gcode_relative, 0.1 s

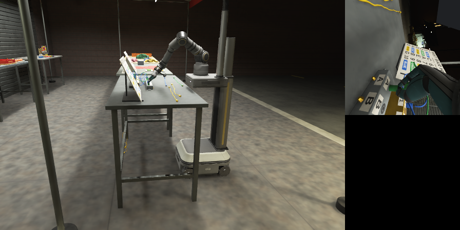R 520 20 882, 62 -2 -79, 23 96 16, 0, tips 10 33 103, 13 49 106, 6 37 57. Base. Camera 621 1943 1203, -15 -94 -31, -99 15 2

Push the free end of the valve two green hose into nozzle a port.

G91 G1 X0.2 Y0.4 Z-0.1
